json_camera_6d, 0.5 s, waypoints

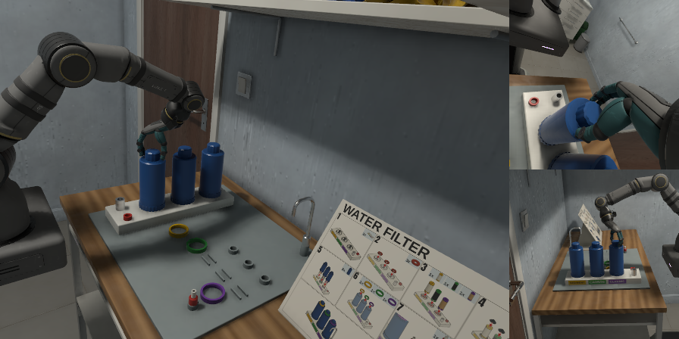R -299 -45 1005, -12 91 39, -95 -22 23, 52, tips 13 7 104, 20 72 105, 5 72 105. Base. Camera 608, 12 -91 -39
{"arm": {"position": [-0.299, -0.045, 1.005], "rotation": [-0.295, 0.345, -0.891, -0.948, -0.224, 0.227], "gripper": 0.052, "thumb": [0.013, 0.007, 0.104], "index": [0.020, 0.072, 0.105], "middle": [0.005, 0.072, 0.105]}, "base": [0.000, 0.000, 0.000]}

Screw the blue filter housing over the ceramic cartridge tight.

{"arm": {"position": [-0.298, -0.045, 1.005], "rotation": [0.473, 0.398, -0.786, -0.872, 0.086, -0.482], "gripper": 0.052, "thumb": [0.013, 0.007, 0.104], "index": [0.020, 0.072, 0.105], "middle": [0.005, 0.071, 0.105]}, "base": [0.000, 0.000, 0.000]}
